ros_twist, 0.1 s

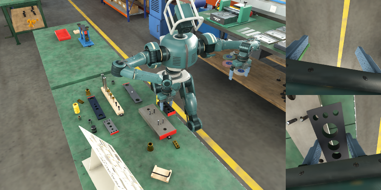R 341 -222 99, -1 0 -100, -18 98 0, 56. L 350 290 231, 1 0 -100, 0 100 0, 110. Base. Camera 1390 -666 1067, -77 21 -61, 29 95 -4

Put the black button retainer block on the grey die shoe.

right_twist: {linear: {x: 0.000, y: 0.000, z: 0.000}, angular: {x: 0.00, y: 0.00, z: 0.00}}
right_gripper: {position: 0.046}
left_twist: {linear: {x: 0.000, y: 0.000, z: 0.000}, angular: {x: 0.00, y: 0.00, z: 0.00}}
left_gripper: {position: 0.110}
cmd_vel: {linear: {x: 0.000, y: 0.000}, angular: {z: 0.00}}
